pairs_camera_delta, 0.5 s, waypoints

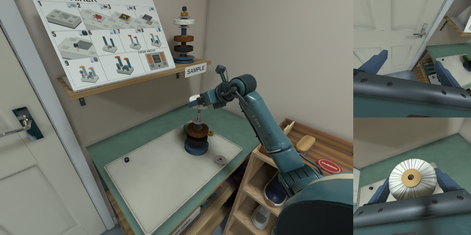R 102 -67 645, -45 13 89, 84 -29 46, 97. L -530 100 74, -24 -5 97, 95 -21 23, 110. Base. Head -27 32. Camera 552, 0 -85 -53

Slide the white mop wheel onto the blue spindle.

R: position x=-4 y=+7 z=+11 grip=-10 | L: position x=+0 y=+0 z=+0 | base forward=+0 left=+0 turn_left=+0.0
